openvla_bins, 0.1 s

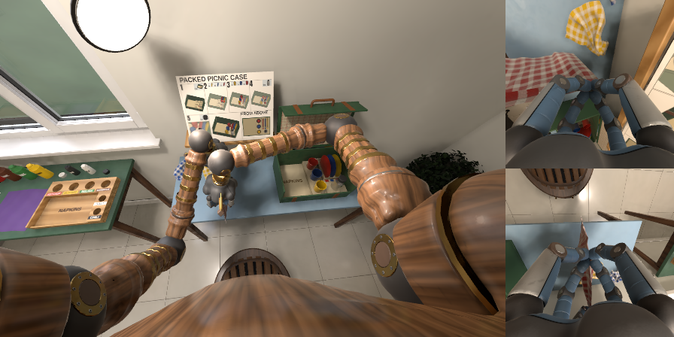R -145 137 749, -17 55 82, -77 -60 24, 6, tips 0 -13 174, 11 -3 173, -1 13 174, -12 1 174. L -168 -45 864, 4 18 98, -78 -61 14, 5, tips 0 14 174, 10 3 173, 0 -11 173, -9 -1 172. Base. Camera 1005, 0 -54 -84

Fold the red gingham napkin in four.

131 130 132 128 128 128 0 128 128 128 128 128 128 128 128 128 128 128 128 131 130 132 127 127 128 0 128 128 128 128 128 128 128 128 128 128 128 128 128 128 128
